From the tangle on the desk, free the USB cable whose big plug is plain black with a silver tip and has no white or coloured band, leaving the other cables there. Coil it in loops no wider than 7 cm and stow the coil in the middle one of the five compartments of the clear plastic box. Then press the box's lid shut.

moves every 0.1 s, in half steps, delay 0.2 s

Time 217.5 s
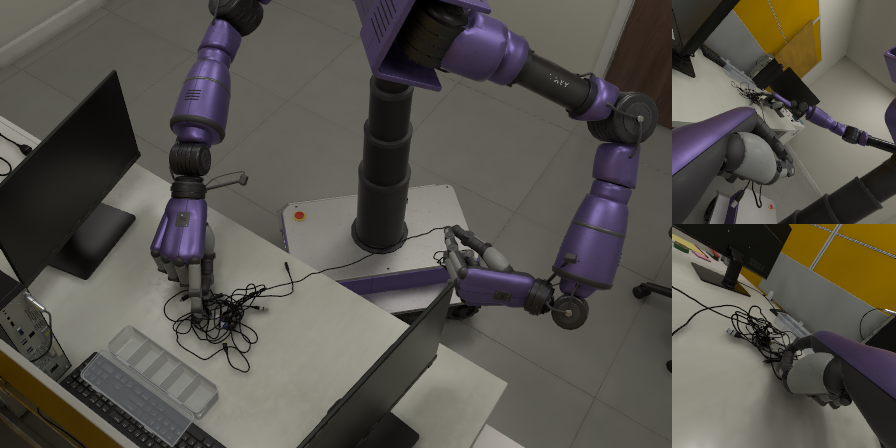C551 R419887512504597475487476404000t557637665i550692712m509570612r483566603l462565596e442783674 L584852531463507593593500537000t526426718i531405720m511421610r482425598l461426589e673772553

hold
hold
L515500506500502500500
L525502509500506500500
L531502510500508500500e500500491
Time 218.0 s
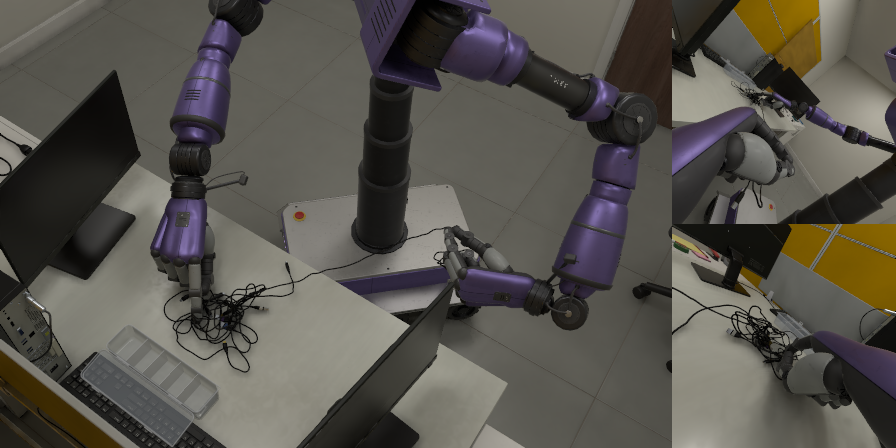C551 R419886512504597475487476404000t557637665i551692713m509570612r483566603l462565596e442783674 L584852530464507593593500537000t526426718i531405720m511421610r482425598l461426589e673772553

L529502511503508501500e498504492
L529502511503510501500e498502488
L531502510501510502500e498500485
Ri499499500 L531502510501510502500e498500485
L531502510503512501500e498500485
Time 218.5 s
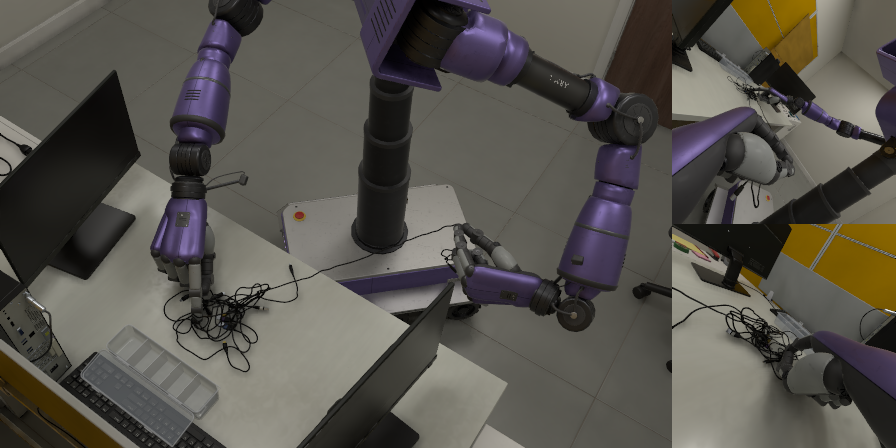C551 R419886512504597475487476404000t557637665i551692713m509570612r483566603l462565596e442783674 L592852533470506595595500530000t526426718i531405721m511421610r482425598l461426589e673772551

L531502510502512499500
Ri499500499 L531502510500512500500
Ri499501499 L532500512501512502500e498498485
L530502513501510502500e498502492
Ri498502500 L529502511503510501500e499500489
